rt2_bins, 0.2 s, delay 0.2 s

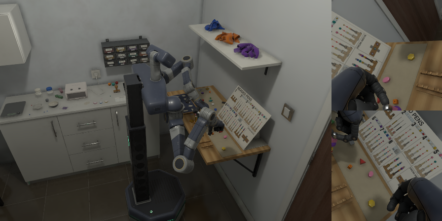R 320 -291 1066, 0 0 -100, 87 49 0, 13, tips 17 27 106, 18 66 108, 6 43 74, -10 40 66, -21 39 59. L 345 -66 1017, 0 0 -100, -76 65 0, 1, tips 18 -35 106, 19 -57 109, 7 -44 73, -10 -41 65, -22 -40 59. Base. Camera -297 -1358 2062, 23 79 -57, 96 -28 0

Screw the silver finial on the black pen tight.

0 128 128 128 128 128 128 220 128 128 128 128 128 128 128 128 128 128 128 128 128 128 128 128 128 128 128 128 128 255 127 127 128 129 129 128 128 128 128 128 128 128 128 128 128 128 128 128
